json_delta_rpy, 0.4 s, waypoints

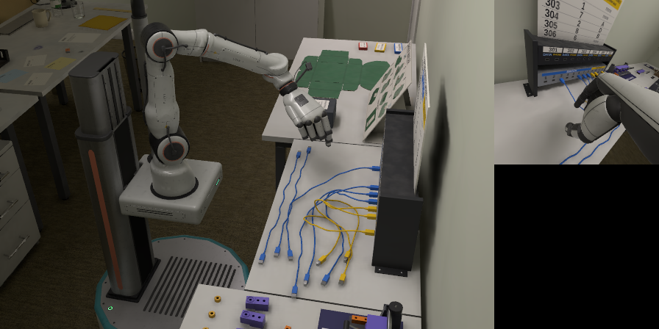R 557 165 140, 31 12 -94, 63 -77 11, 27, tips 21 33 177, 22 100 178, 9 62 106, -14 57 94, -31 56 85. Base. Camera 745 -1514 1144, -22 81 -55, 97 24 -3

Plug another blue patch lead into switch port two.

{"arm": {"position": {"x": -55.3, "y": 53.7, "z": -4.7}, "rotation": {"roll": -4.0, "pitch": 6.9, "yaw": 23.5}, "thumb": {"thumb_x": 0.2, "thumb_y": 0.6, "thumb_z": 0.0}, "index": {"index_x": -0.8, "index_y": 0.2, "index_z": -0.1}, "middle": {"middle_x": -0.2, "middle_y": -0.7, "middle_z": -0.5}, "ring": {"ring_x": 0.0, "ring_y": 0.1, "ring_z": -0.2}, "little": {"little_x": 0.7, "little_y": 0.1, "little_z": -0.4}}, "base": {"forward": -0.1, "left": 0.0, "turn_left": 0.0}}
